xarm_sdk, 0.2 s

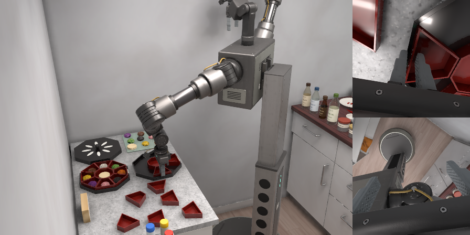R 230 -274 1538, 0 0 -100, 0 -100 0, 110. L 352 375 895, 0 0 -100, 72 -69 0, 15. Base. Camera -502 1705 1936, 45 -79 -42, -88 -48 -3
right.set_servo_cartesian([230.1, -274.4, 1537.6, 179.9, -0.3, 0.1])
right.set_gripper_position(850)
left.set_servo_cartesian([352.5, 375.1, 894.5, 179.8, -0.1, 46.2])
left.set_gripper_position(114)
base.move(0.0, 0.0, 0.0)

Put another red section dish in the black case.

right.set_servo_cartesian([230.0, -274.3, 1537.6, 179.9, -0.3, 0.1])
left.set_servo_cartesian([352.6, 376.7, 908.9, 179.9, -0.1, 46.2])
